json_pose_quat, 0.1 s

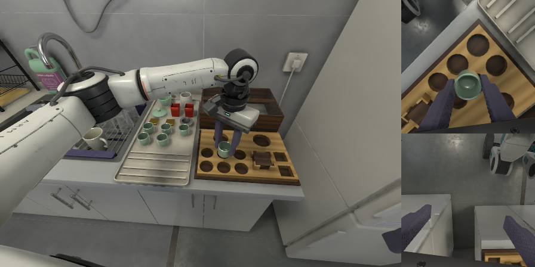R 270 -320 1000, 0 0 -100, 0 100 0, 128. L 492 19 891, 0 1 -100, 43 90 1, 44. Base. Camera 150 19 1274, 70 17 -69, 23 -97 0
{"right": {"position": [0.270, -0.320, 1.000], "rotation": [0.000, 0.001, 1.000, -0.001], "gripper": 0.128}, "left": {"position": [0.492, 0.019, 0.891], "rotation": [0.000, 0.221, 0.975, 0.005], "gripper": 0.044}, "base": [0.000, 0.000, 0.000]}

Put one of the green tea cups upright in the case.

{"right": {"rotation": [0.001, 0.001, 1.000, 0.000]}, "left": {"position": [0.479, -0.025, 0.889], "rotation": [0.000, 0.277, 0.961, 0.005], "gripper": 0.034}}
